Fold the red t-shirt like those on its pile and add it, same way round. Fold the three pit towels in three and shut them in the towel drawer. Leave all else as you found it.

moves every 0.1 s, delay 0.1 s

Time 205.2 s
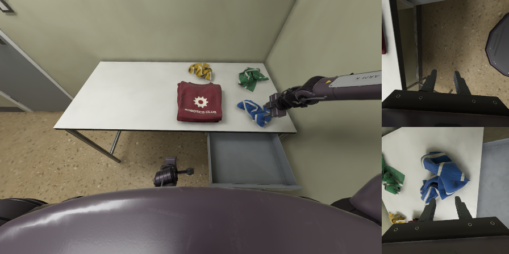C558 R605642365499591542499542409044e609525282 L478671297499587550500550413039e434617199 E500557

R499485498e499487502 L499485499e501486501
R498477499e499480501 L500479499e502481501
R499473499e500478500 L500475499e503481502
R499474499e500478500 L499474499e502481502
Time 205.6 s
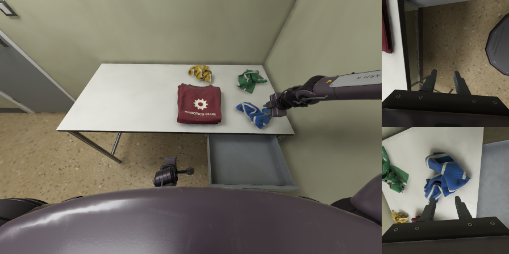C558 R605641365499590543499543410044e609526282 L478670297499587550500550413039e434618199 E500557

R499478499e499480501 L499478499e501481501
R499480499e499482502 L499481499e501481501
R499480499e499482502 L499481499e501481501
R499483499e499484503 L499485499e500480501
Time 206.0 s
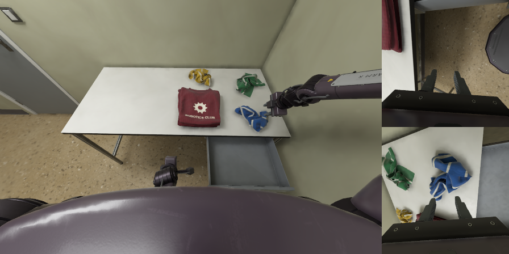C558 R605641365499591543499543409044e609524281 L478669297499587550500550413039e434617199 E500557

Re499491504 L499492499e499486500
hold
R499499499
hold
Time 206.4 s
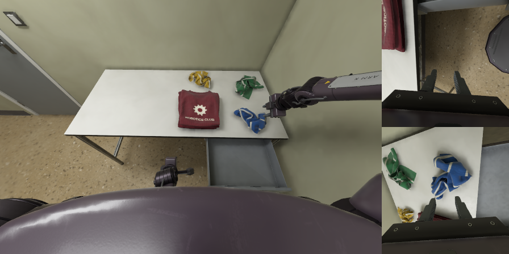C558 R605643365499591542499542409044e609525282 L478671297499587550500550413039e434617199 E500557

hold
R487505488497498499500
R474511479494496498500
R469513476493495498500e496503506
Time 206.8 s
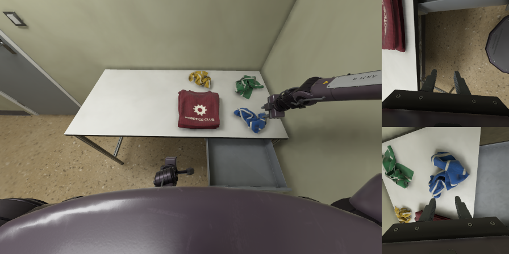C558 R601645362499592540502540408044e608525283 L478671297499587550500550413039e433617199 E500557

R469513477493495498500e498506505
R471513477493495498500
R470513476493495499500e493505510
R470513477493496499500e495508509
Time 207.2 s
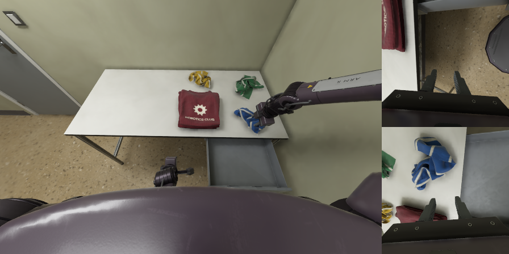C558 R586652351499596528511528405044e605526286 L478671297499587550500550413039e434617199 E500557

R470513477493496498500e492508511
R470513476493495498500
R472511478494495499500e489507512
R483507486496497499500e495507507
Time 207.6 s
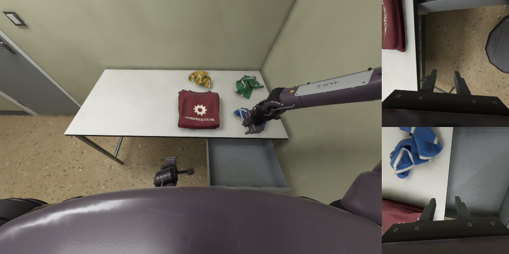C558 R574658341500598518518518403044e602529291 L478671297499587550500550413039e434617199 E500557

hold
R499499499
hold
hold
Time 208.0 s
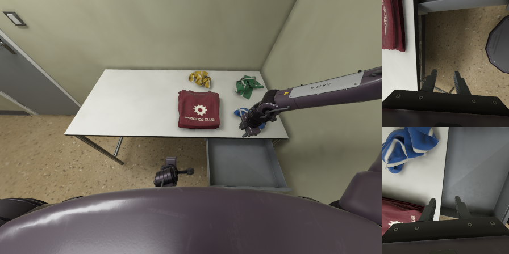C558 R573658340500599517519516403044e601530292 L478671297499587550500550413039e434617199 E500557

hold
B502501499
B507502497
B514504494
B522505490
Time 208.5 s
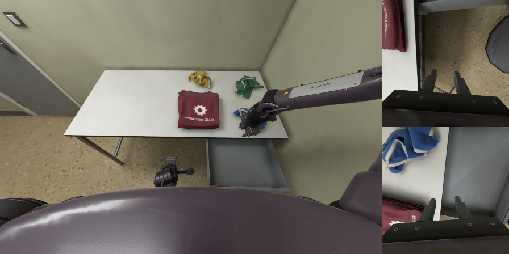C557 R573658341500599517519517403044e601531294 L478671298499586550500550414039e433617202 E500557

B529507487
B535509484
B541511481
B546511479
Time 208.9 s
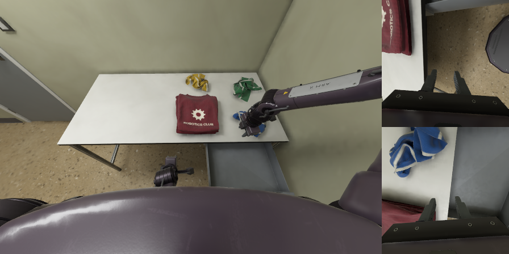C558 R572658341500599517519517403044e601531294 L478671298499587550500550413039e433617203 E500557

B549512478
B551513477
B553513476
B554513476
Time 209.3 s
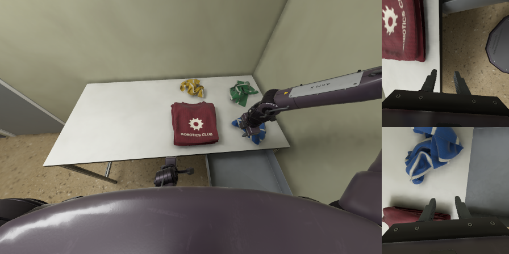C558 R573658340500599517519516403044e601530294 L478671298499587550500550413039e433617203 E500557

B553513476
B551513476
B549512477
B545511480
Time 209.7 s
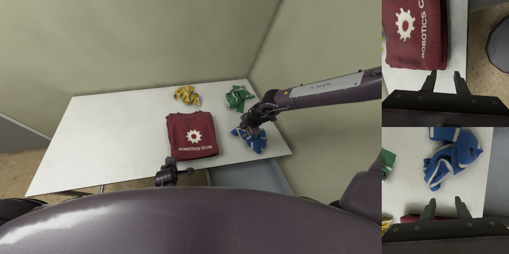C558 R573658340500599517519516403044e602530293 L478671297499587550500550413039e433617202 E500557

R500499498 B540510482
B534509484
B528507487
B522505490
